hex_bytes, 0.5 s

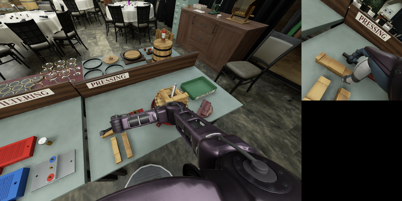R -223 603 272, -16 99 -7, -41 0 91, 56, tips 13 5 105, 20 74 105, 6 74 106, -8 34 55, -18 33 50. Base. Head -14 52. Camera 1446, 0 78 62, 100 0 0

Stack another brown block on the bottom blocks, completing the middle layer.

8168198D38008018194E7800800800800800800800800800800800800800800800800800800800800
